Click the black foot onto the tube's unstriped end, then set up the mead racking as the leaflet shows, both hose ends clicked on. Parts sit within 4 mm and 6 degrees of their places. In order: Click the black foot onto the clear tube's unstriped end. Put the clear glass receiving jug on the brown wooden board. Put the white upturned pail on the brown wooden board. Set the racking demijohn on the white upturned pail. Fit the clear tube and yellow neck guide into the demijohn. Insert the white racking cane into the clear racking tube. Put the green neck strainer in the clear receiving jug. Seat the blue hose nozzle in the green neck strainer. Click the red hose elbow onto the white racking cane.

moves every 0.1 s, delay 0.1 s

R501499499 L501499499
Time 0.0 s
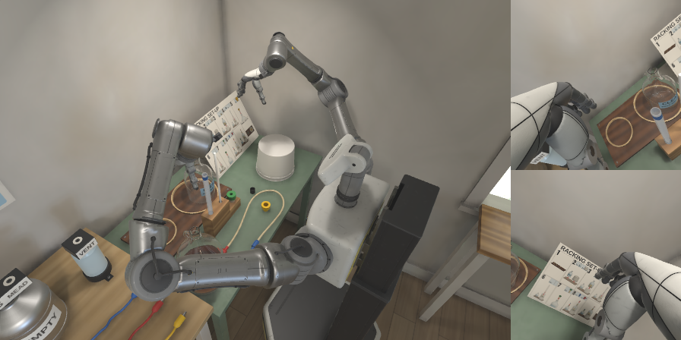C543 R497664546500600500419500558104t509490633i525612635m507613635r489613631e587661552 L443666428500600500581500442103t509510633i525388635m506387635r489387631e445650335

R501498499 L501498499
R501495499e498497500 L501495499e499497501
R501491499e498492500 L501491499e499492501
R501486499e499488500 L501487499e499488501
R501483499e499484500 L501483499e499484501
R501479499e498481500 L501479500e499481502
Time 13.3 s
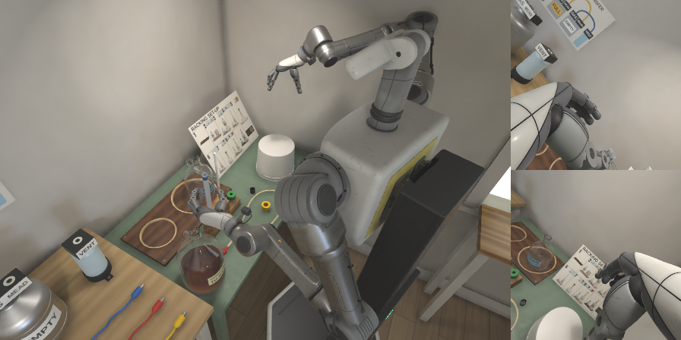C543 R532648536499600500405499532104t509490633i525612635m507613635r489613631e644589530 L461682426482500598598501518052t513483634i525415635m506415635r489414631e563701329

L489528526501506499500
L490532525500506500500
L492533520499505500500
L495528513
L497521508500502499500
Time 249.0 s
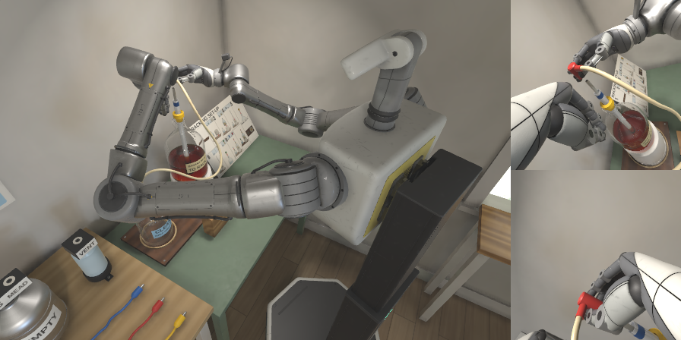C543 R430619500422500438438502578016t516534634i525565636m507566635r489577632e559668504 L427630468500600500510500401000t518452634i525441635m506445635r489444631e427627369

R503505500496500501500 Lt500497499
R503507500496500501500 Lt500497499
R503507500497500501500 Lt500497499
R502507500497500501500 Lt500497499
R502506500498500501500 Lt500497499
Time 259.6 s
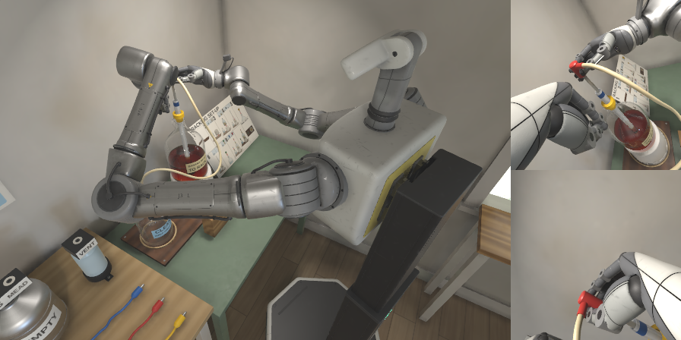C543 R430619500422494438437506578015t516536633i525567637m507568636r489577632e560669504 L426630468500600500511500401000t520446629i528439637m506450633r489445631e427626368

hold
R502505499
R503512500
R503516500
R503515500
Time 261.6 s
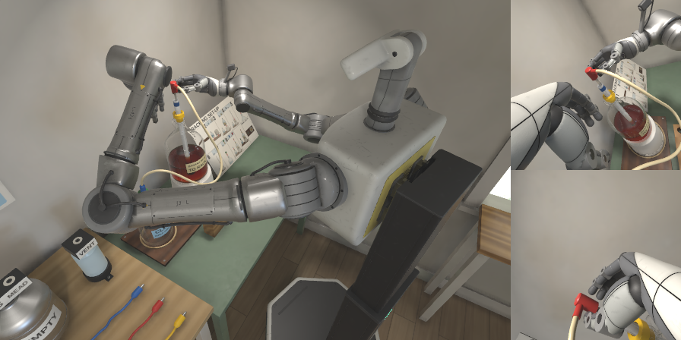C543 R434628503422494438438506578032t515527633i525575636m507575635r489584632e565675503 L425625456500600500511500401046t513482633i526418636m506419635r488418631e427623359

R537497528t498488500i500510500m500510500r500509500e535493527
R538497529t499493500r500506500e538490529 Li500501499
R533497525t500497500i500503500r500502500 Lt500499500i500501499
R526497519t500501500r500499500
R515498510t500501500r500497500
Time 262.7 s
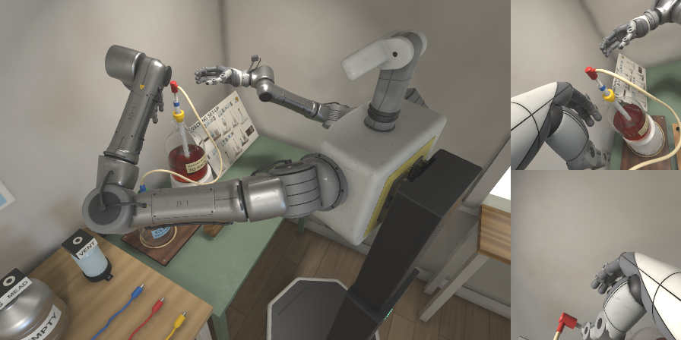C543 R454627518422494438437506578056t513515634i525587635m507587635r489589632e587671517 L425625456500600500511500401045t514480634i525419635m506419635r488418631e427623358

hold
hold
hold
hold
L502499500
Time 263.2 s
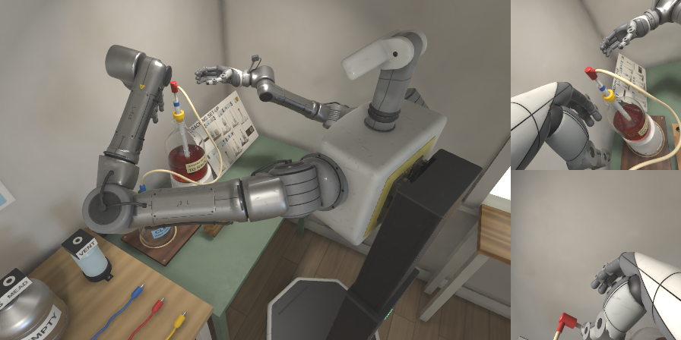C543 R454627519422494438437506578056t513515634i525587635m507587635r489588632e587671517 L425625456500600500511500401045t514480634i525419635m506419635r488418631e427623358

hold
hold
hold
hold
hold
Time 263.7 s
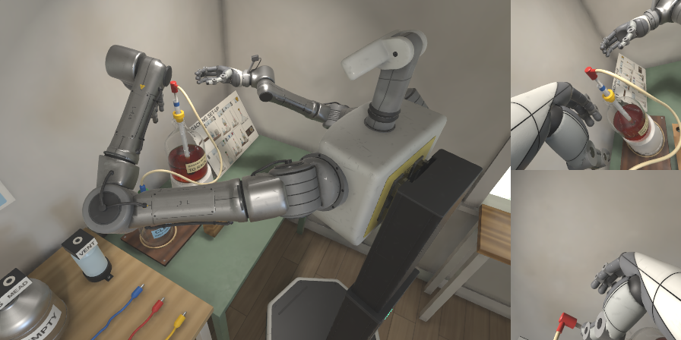C543 R454627519422494438437506578056t513515634i525587635m507587635r489588632e587671517 L425625456500600500511500401045t514480634i525419635m506419635r488418631e427623358

done
